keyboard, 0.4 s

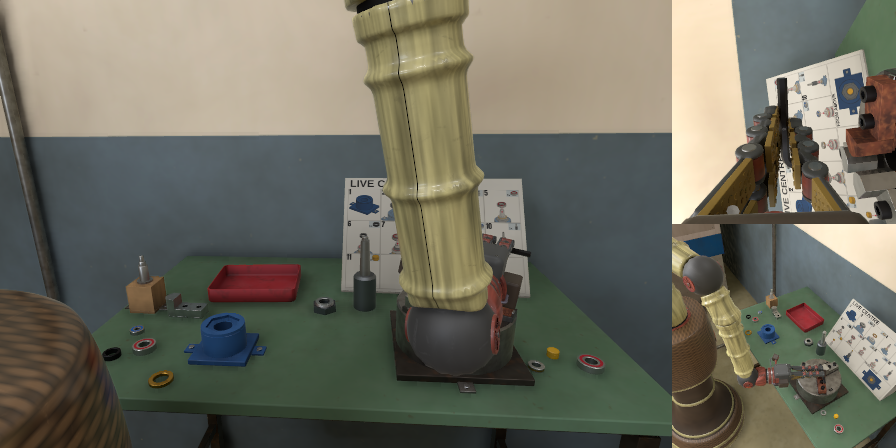R 241 210 576, 49 3 87, -9 100 1, 7. Base. Camera 1168, 0 28 96, 100 1 0

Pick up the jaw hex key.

> d28 f6 s10 k1 e4 l4 x7
